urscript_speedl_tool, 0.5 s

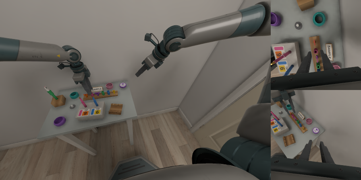R 27 326 461, -46 83 33, 59 0 81, 32. L -317 456 435, 0 100 0, -19 0 98, 36. Base. Camera 528, 0 72 69, 100 0 0

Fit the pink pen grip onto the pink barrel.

speedl(in_tool([0.000, 0.000, 0.000, 0.00, 0.00, 0.00]), a=5) # right
rq_move(190) # right
speedl(in_tool([0.002, -0.001, 0.068, 0.00, 0.00, 0.00]), a=5) # left
rq_move(183) # left
set_base([0.000, 0.000, 0.000])
